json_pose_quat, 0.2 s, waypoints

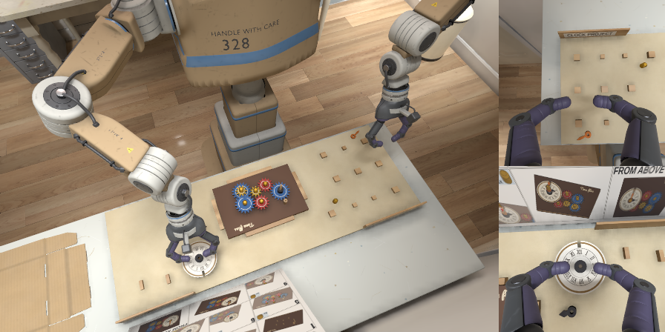R 547 -335 878, 50 -5 -86, -9 -100 0, 33, tips 0 -25 130, 0 24 131. L 439 268 947, 44 1 -90, 1 -100 0, 30, tips 0 24 130, 0 -23 131. Base. Camera 704 -230 1651, -42 13 -90, 34 94 -2
{"right": {"position": [0.547, -0.335, 0.878], "rotation": [0.013, 0.965, -0.044, 0.260], "gripper": 0.033, "thumb": [0.000, -0.025, 0.130], "index": [0.000, 0.024, 0.131]}, "left": {"position": [0.439, 0.268, 0.947], "rotation": [0.002, -0.974, -0.005, -0.225], "gripper": 0.030, "thumb": [0.000, 0.024, 0.130], "index": [0.000, -0.023, 0.131]}, "base": [0.000, 0.000, 0.000]}

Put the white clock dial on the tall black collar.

{"right": {"position": [0.546, -0.334, 0.863], "gripper": 0.032}}
